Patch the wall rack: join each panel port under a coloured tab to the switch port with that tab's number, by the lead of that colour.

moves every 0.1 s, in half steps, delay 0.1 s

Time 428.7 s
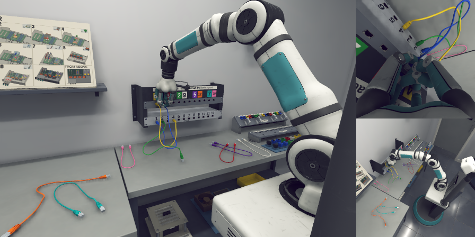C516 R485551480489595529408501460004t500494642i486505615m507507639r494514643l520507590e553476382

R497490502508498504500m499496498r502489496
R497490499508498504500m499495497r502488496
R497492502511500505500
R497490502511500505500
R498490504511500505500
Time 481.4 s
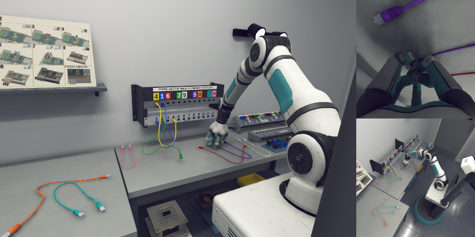C516 R556612500485598515433501426008t500496641i486504615m507512639r493517641l520507590e575491409

R493510490496500501500t500515488
R494504492
R499496491r501485492
R502488492
R504480492
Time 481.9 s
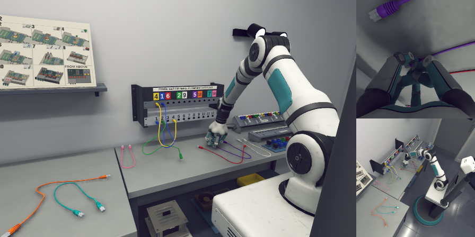C516 R555612499485598513433499426006t500496641i486504615m506511639r491515641l520507590e575491409

R506478494
R505484497m495489492r504487492
hold
Rt500514489m495488492
hold
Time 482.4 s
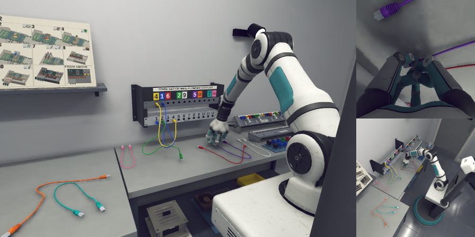C516 R555608498485598513433499426006t500497641i486504615m505512640r490514641l520507590e575489407

hold
hold
hold
hold
hold
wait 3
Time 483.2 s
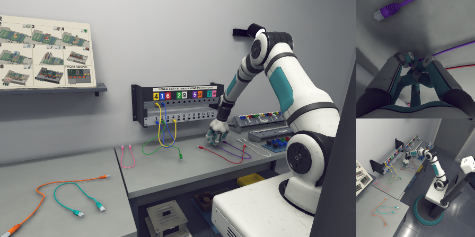C516 R555608498485598513433499426006t500496641i486504615m504512640r490514641l520507590e575489407

hold
hold
hold
hold
hold
hold
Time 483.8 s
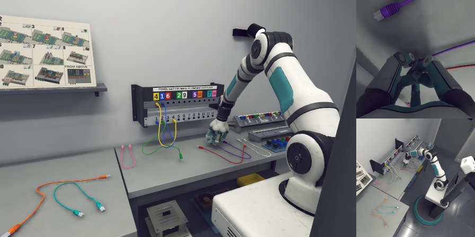C516 R555608498485598513433499426006t500497641i486504615m504512640r490514641l520507590e575489407

hold
hold
hold
hold
hold
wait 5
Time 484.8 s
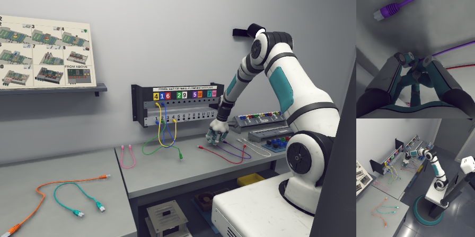C516 R555608498485598513433499426006t500496641i486504615m504512640r490514641l520507590e575489407

hold
hold
hold
hold
hold
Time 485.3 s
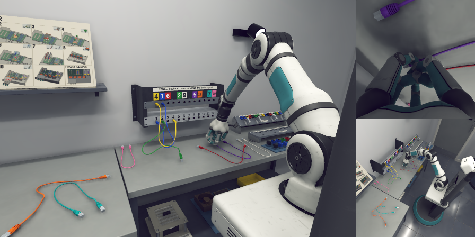C516 R555608498485598513433499426006t500497641i486504615m504512640r490514641l520507590e575489407

hold
hold
hold
hold
R502490492502498499500
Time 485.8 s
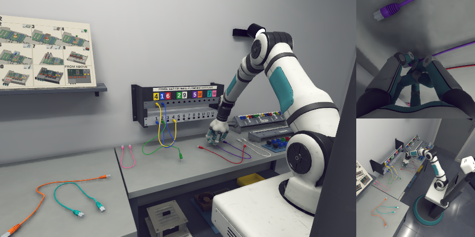C516 R555608498485598513433499426006t500496641i486504615m504512640r489513641l520507590e575489407

R504478485501496497500
R505466479502494496500
R506456474504492495500
R509446467504492492500
R513434462505490489500
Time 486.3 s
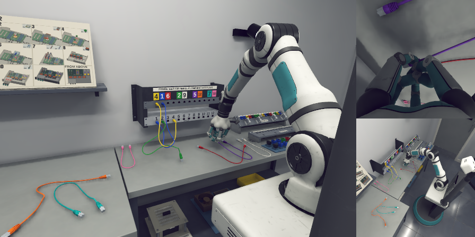C516 R556602494487598514436502423006t500496641i486504615m504512640r489513641l520507590e576483401

R516422460505488489500
R518412459505488489500
R522406461506488491500
R522404465508488490500
R525404473507490493500
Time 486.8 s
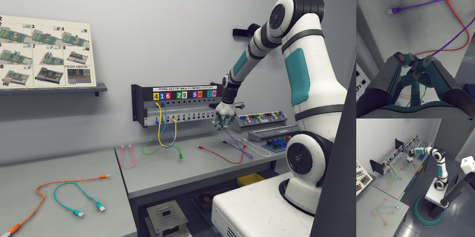C516 R561579484494598520446514417006t500497641i486504615m504512640r489513641l520507590e577471384

R525404480507494496500
R529404490507494496500
R530402494507496496500
R530404501506496498500
R528406505506498498500
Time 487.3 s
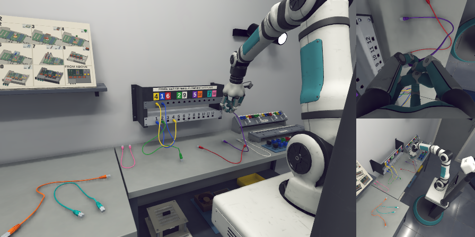C516 R568555480498597526452521415006t500496642i486504615m504511640r489513640l520507590e580464368

R527410511506500498500
R523412516506500498500
R522418521506500498500
R521420527507500500500
R517424529507500500500
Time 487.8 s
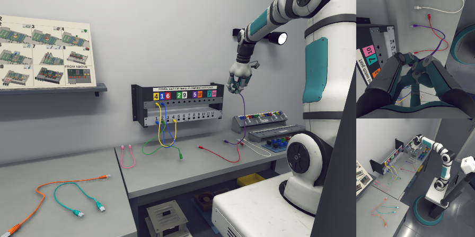C516 R574532484499595531453527416006t500496642i486504615m504511640r489513640l520507590e582463364

R513426530507502500500
R512430528507502500500
R511430527510502500500
R509430520510502500500
R507430514512502499500
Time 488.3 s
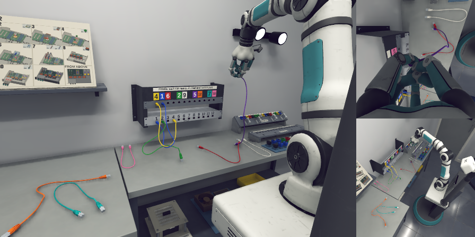C516 R578511493499592539452533419006t500497641i486504615m504512640r489513641l520507590e582464368

R504438509512500499500
R503444505510500500500
R503454501510500500500
R502462499507500500500
R501472497506500501500
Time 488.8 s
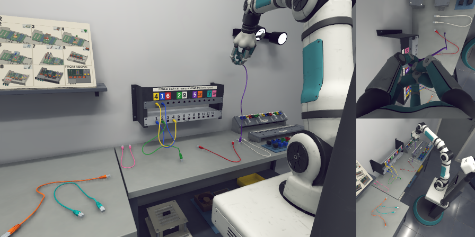C516 R578497496499589546451540422006t500496642i486504615m504511640r489513640l520507590e582464368

R502480499506500501500
R503488498
hold
hold
hold
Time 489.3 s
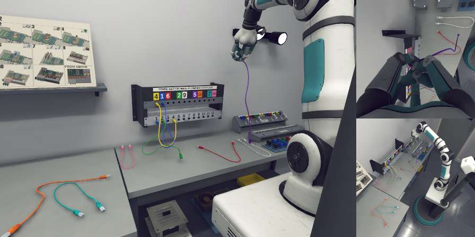C516 R578492496499587549451543424006t500496642i486504615m504511640r489513640l520507590e582464367

hold
hold
hold
hold
hold
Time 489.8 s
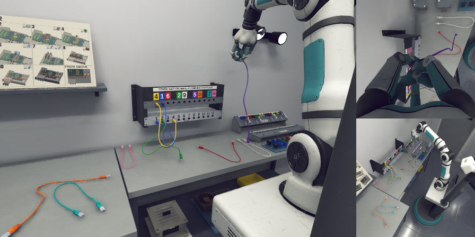C516 R578492496499587549451543424006t500497641i486504615m504512640r489513641l520507590e582464367

hold
hold
hold
hold
hold
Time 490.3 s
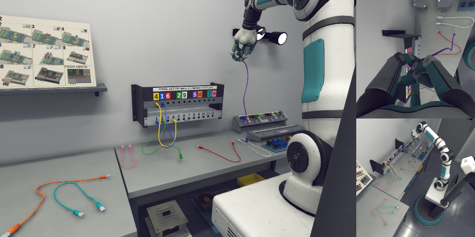C516 R578492496499587549451543424006t500496642i486504615m504511640r489513640l520507590e582464367

hold
hold
hold
hold
hold
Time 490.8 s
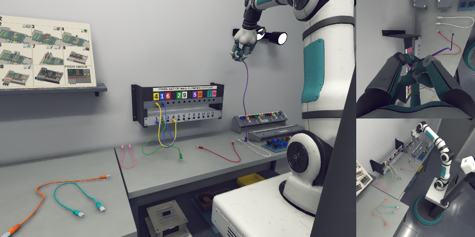C516 R578492496499587549451543424006t500496642i486504615m504511640r489513640l520507590e582464367

hold
hold
hold
hold
hold
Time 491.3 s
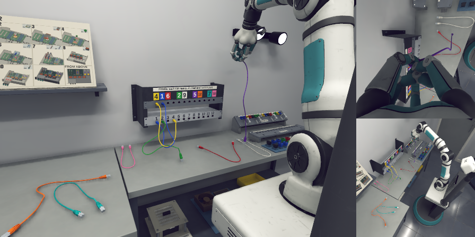C516 R578492496499587549451543424006t500497641i486504615m504512640r489513641l520507590e582464367

hold
hold
hold
hold
hold
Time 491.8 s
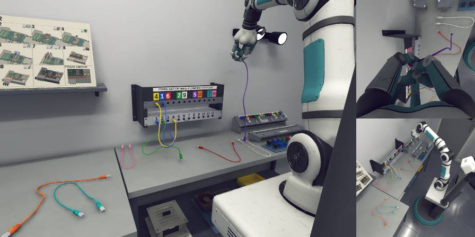C516 R578492496499587549451543424006t500496642i486504615m504511640r489513640l520507590e582464367

hold
hold
hold
hold
hold
